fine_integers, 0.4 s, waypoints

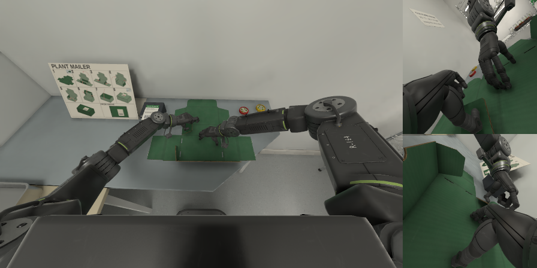R 494 -38 13, 2 2 -100, 40 91 3, 81, tips 13 -9 103, 18 89 104, 3 90 105, -11 90 102, -24 88 86. L 574 45 46, 18 -45 -87, -33 81 -49, 31, tips 13 -9 91, 13 -70 91, 5 -37 63, -8 -34 55, -18 -33 50. Base. Head 0 56. Camera 121 1 637, 56 0 -83, 0 -100 0
49438,-3835,1297,6454,30616,387,8060,1285,-905,10291,1774,8902,10426,326,8963,10506,-1056,8993,10217,-2366,8786,8575,57448,4497,4613,-5714,28941,-7598,3145,1270,-925,9080,1266,-7009,9144,498,-3651,6251,-846,-3373,5524,-1827,-3298,4978,0,0,0,14,9770

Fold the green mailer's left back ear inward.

49272,-4064,208,6520,30736,-5,7105,1484,-596,10390,1776,8898,10428,236,8377,10736,-1056,8989,10218,-2367,8783,8577,57481,4914,4036,-5676,29214,-6846,3114,1318,-892,9028,1260,-7021,9147,499,-3667,6222,-850,-3378,5568,-1807,-3298,4981,-1,-5,-6,21,9769
